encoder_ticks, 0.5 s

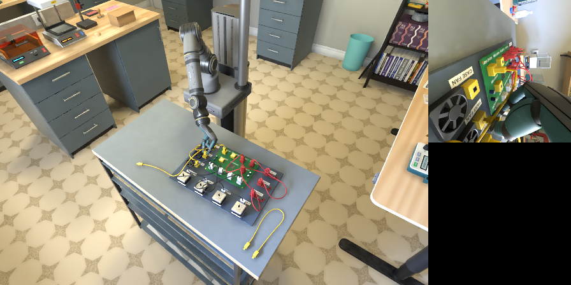R joints -12 26 26 112 -57 -9 -15, 470 330 901, 62 5 -78, -5 100 3, 1, tips 10 29 105, 13 48 106, 6 37 53. Torso joints 507. Base. Camera 1006 855 1758, -51 -45 -73, -62 78 -5
1912,2343,2340,3326,1395,1941,1879,1,10,29,105,13,48,106,6,37,53,507,0,0,2048

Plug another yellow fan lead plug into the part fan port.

2284,2673,2870,3196,1330,2341,1750,0,13,42,101,15,35,102,6,37,53,507,0,0,2048
